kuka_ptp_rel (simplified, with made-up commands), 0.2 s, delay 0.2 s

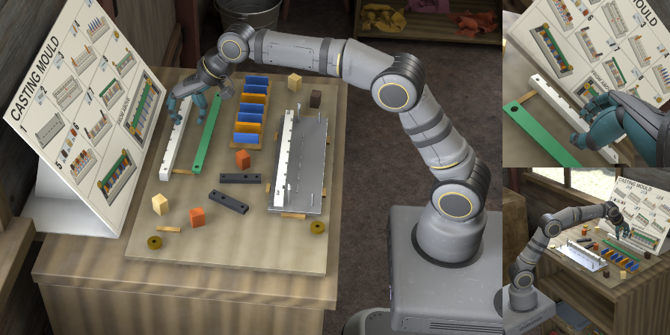R joints 17 28 3 66 8 51 -14, 612 -110 75, -1 1 -100, 100 -5 -1, 32, tips 13 17 104, 20 61 105, 5 61 105. Torso joints 359. Base. Camera 360 1114 1112, 7 -72 -69, -100 -9 -1

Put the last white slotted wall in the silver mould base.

PTP_REL {A1 0.01, A2 0.38, A3 0.00, A4 -0.39, A5 0.01, A6 0.01, A7 -0.03}
GRIP(31.8)
